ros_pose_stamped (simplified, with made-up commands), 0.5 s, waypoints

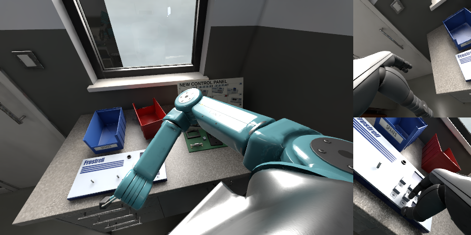R 352 -62 55, 1 0 -100, 91 -42 1, 12, tips 15 27 124, 15 65 125, 7 44 74. L 419 320 352, 0 0 -100, -100 0 0, 96, tips 15 12 123, 21 -106 124, 4 -106 125. Base. Head -37 41. Camera 104 -51 566, 60 -45 -66, -60 -80 0
right_pose: {position: {x: 0.3517, y: -0.0618, z: 0.0550}, orientation: {x: 0.842, y: 0.539, z: 0.006, w: 0.004}}
right_gripper: {position: 0.0121}
right_thumb: {thumb_x: 0.0150, thumb_y: 0.0274, thumb_z: 0.1241}
right_index: {index_x: 0.0152, index_y: 0.0654, index_z: 0.1246}
right_middle: {middle_x: 0.0065, middle_y: 0.0435, middle_z: 0.0741}
left_pose: {position: {x: 0.4186, y: 0.3201, z: 0.3518}, orientation: {x: 0.707, y: -0.707, z: 0.000, w: 0.000}}
left_gripper: {position: 0.0960}
left_thumb: {thumb_x: 0.0152, thumb_y: 0.0120, thumb_z: 0.1231}
left_index: {index_x: 0.0212, index_y: -0.1057, index_z: 0.1242}
left_middle: {middle_x: 0.0041, middle_y: -0.1062, middle_z: 0.1253}
base: {forward: 0.0000, left: 0.0000, turn_left: 0.000}
head: {pan: -0.643, tilt: 0.719}

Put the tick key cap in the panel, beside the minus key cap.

right_pose: {position: {x: 0.3507, y: -0.1056, z: 0.0812}, orientation: {x: 0.881, y: 0.474, z: -0.001, w: -0.002}}
right_gripper: {position: 0.0129}
right_thumb: {thumb_x: 0.0151, thumb_y: 0.0275, thumb_z: 0.1241}
right_index: {index_x: 0.0152, index_y: 0.0669, index_z: 0.1251}
right_middle: {middle_x: 0.0065, middle_y: 0.0435, middle_z: 0.0743}
left_pose: {position: {x: 0.4193, y: 0.3202, z: 0.3518}, orientation: {x: 0.707, y: -0.707, z: 0.000, w: 0.000}}
base: {forward: -0.0001, left: 0.0001, turn_left: 0.000}
